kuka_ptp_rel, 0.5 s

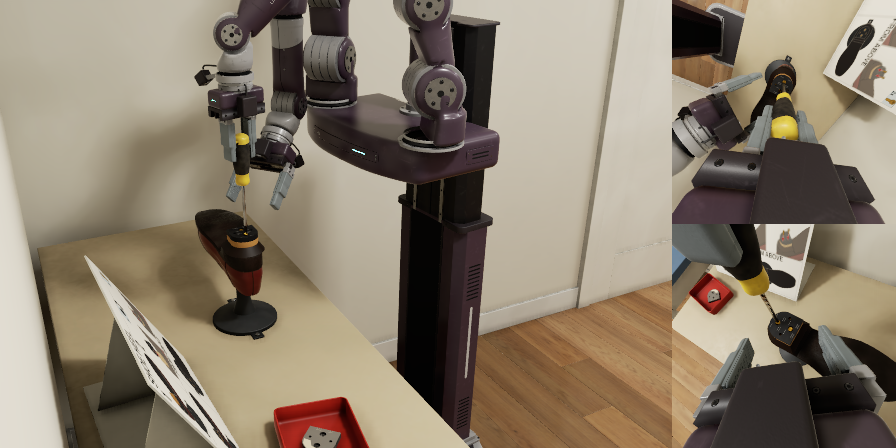R joints -32 0 61 118 0 -44 0, 359 -5 275, 59 37 -72, 52 -85 0, 94. L joints -25 10 25 96 0 48 124, 400 32 390, 0 0 -100, 99 15 0, 33. Torso joints 839. Base. Camera 919 1213 795, -48 -78 -40, -85 53 -1

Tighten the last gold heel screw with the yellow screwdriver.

R: PTP_REL {A1 0.03, A2 0.02, A3 -0.03, A4 -0.04, A5 -0.04, A6 0.06, A7 0.01}
L: PTP_REL {A1 0.14, A2 0.30, A3 0.58, A4 0.34, A5 0.13, A6 -1.33, A7 -31.08}
L: GRIP(0.0)
